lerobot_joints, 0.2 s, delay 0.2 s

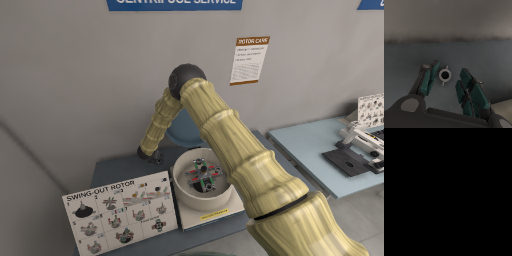R joints 108 -7 23 88 -107 -38 -47, 859 -9 70, 52 -22 -82, -40 -91 -1, 49. Torso joints 774. Base. Camera 133 -26 855, 75 -23 -62, -29 -96 0
{"j1.pos": 108.3, "j2.pos": -6.9, "j3.pos": 22.5, "j4.pos": 87.9, "j5.pos": -107.1, "j6.pos": -38.4, "j7.pos": -47.5, "grip.pos": 44, "t1.pos": 773.6, "forward.pos": 0.0, "left.pos": 0.0, "turn_left.pos": 0.0}

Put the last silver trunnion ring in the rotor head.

{"j1.pos": 107.4, "j2.pos": -6.9, "j3.pos": 22.0, "j4.pos": 87.1, "j5.pos": -107.8, "j6.pos": -37.7, "j7.pos": -47.5, "grip.pos": 44, "t1.pos": 773.6, "forward.pos": 0.0, "left.pos": 0.0, "turn_left.pos": 0.0}
